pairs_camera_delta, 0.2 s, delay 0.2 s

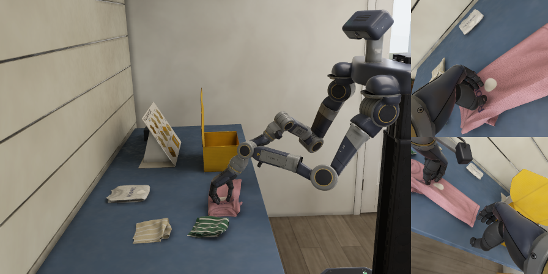R 207 118 1774, -10 95 30, -99 -12 5, 50, tips 15 15 125, 21 79 126, 4 80 126, -13 80 121, -28 82 110. L 72 251 1609, 11 95 28, 99 -8 -11, 23, tips 15 -29 124, 21 -66 125, 4 -66 125, -13 -66 122, -28 -68 109. Base. Camera 728, -4 -96 -29

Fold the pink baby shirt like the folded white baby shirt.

R: position x=+0 y=+0 z=+0 thumb thumb_x=+0 thumb_y=+0 thumb_z=+0 index index_x=+0 index_y=+0 index_z=+0 middle middle_x=+0 middle_y=+0 middle_z=+0 ring ring_x=+0 ring_y=+0 ring_z=+0 little little_x=+0 little_y=+0 little_z=+0 | L: position x=+6 y=+1 z=-1 rotation rx=+0.3 ry=-0.2 rz=+0.5 grip=+18 thumb thumb_x=+0 thumb_y=+10 thumb_z=+0 index index_x=+0 index_y=-8 index_z=+0 middle middle_x=+1 middle_y=-11 middle_z=+1 ring ring_x=+0 ring_y=-7 ring_z=+0 little little_x=+0 little_y=-7 little_z=+0 | base forward=+0 left=+0 turn_left=+0.0
